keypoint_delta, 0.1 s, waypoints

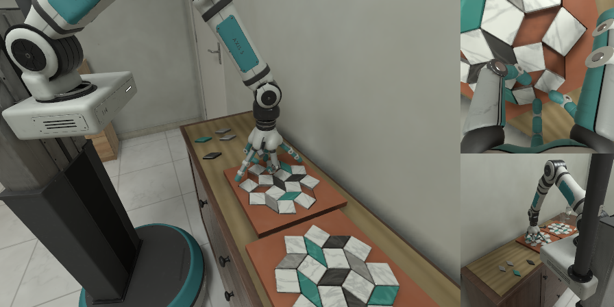R 87 461 585, 0 100 0, -36 0 93, 41, tips 0 -29 133, 112 -36 130, 17 23 133, -17 23 133, -112 -36 129. Base. Camera 1315, -4 57 82, 100 6 0

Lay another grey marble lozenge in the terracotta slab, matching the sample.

R464500573500501502499500501t500501500i500500500m500500500r500499500l500500500 B500500500
